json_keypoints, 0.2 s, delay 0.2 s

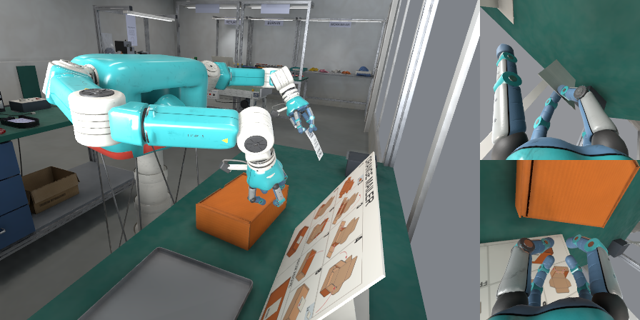R 584 -104 145, -4 50 -87, 41 80 44, 30, tips 0 -22 124, 21 0 123, 0 22 123, -22 0 123. L 505 304 208, 63 -8 -77, -77 -14 -62, 0, tips 0 4 122, 84 0 118, 0 -4 123, -81 0 120. Base. Camera 857 -648 475, -52 77 -37, 82 57 5
{"right": {"points": [588.6, -164.3, 249.2, 573.4, -124.3, 134.3, 593.7, -84.4, 156.4], "thumb": [0.0, -21.6, 123.6], "index": [21.5, 0.0, 123.0], "middle": [0.0, 21.8, 123.1], "ring": [-21.8, 0.0, 123.1]}, "left": {"points": [429.3, 313.5, 300.6, 497.2, 303.0, 201.7, 512.7, 305.9, 214.1], "thumb": [0.0, 4.2, 122.3], "index": [84.4, 0.0, 118.0], "middle": [0.0, -3.9, 122.6], "ring": [-80.7, 0.0, 120.2]}, "base": [0.0, 0.0, 0.000]}

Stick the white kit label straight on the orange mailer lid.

{"right": {"points": [588.5, -164.4, 249.2, 573.3, -124.4, 134.3, 593.6, -84.5, 156.4], "thumb": [0.0, -21.4, 123.5], "index": [21.8, 0.0, 123.1], "middle": [0.0, 21.2, 123.3], "ring": [-21.3, 0.0, 123.5]}, "left": {"points": [424.0, 198.5, 300.0, 491.3, 186.7, 200.8, 507.1, 189.2, 213.3], "thumb": [0.0, -10.6, 112.3], "index": [84.9, 0.0, 117.7], "middle": [0.0, 19.2, 105.3], "ring": [-85.5, 0.0, 116.7]}}
